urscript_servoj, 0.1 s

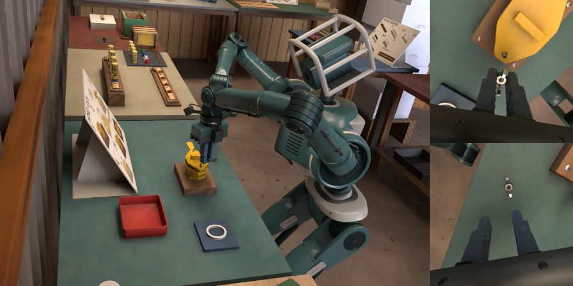R joints 128 41 -115 122 -64 77 -61, 353 -140 82, -1 1 -100, 72 69 0, 28. L joints 136 24 -122 101 -50 76 0, 423 94 130, 0 0 -100, -86 -50 0, 13. Torso joints 267. Base. Camera 688 1219 787, -22 -86 -46, -98 18 12
servoj([2.2370, 0.7078, -2.0021, 2.1374, -1.1230, 1.3441, -1.0667]) # right
rq_move(189) # right
servoj([2.3650, 0.4191, -2.1379, 1.7595, -0.8780, 1.3178, -0.0074]) # left
rq_move(224) # left
set_torso([0.267])
set_base([0.000, 0.000, 0.0000])

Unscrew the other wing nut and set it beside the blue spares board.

servoj([2.2753, 0.6859, -1.9253, 2.0629, -1.0357, 1.4376, -1.2230]) # right
servoj([2.4622, 0.5490, -2.2125, 1.8988, -0.8741, 1.3133, 0.2041]) # left
rq_move(255) # left
set_base([0.000, 0.000, 0.0001])
